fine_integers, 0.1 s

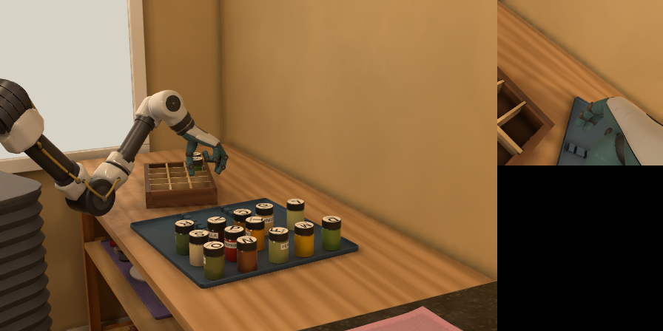R 579 -297 119, 1 0 -100, 85 -53 1, 59, tips 15 10 125, 24 83 126, 7 84 126, -10 40 66, -21 39 59. Base. Camera -818 -1530 637, 76 59 -26, 61 -79 -1
57932,-29686,11914,27423,15257,125,5882,1509,966,12477,2354,8330,12554,656,8366,12571,-1006,4027,6575,-2131,3915,5934,0,0,0

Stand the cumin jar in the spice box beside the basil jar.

54303,-35178,11921,28194,13805,117,5917,1516,976,12479,2357,8322,12556,651,8414,12570,-1011,4001,6587,-2100,3921,5940,3,11,0
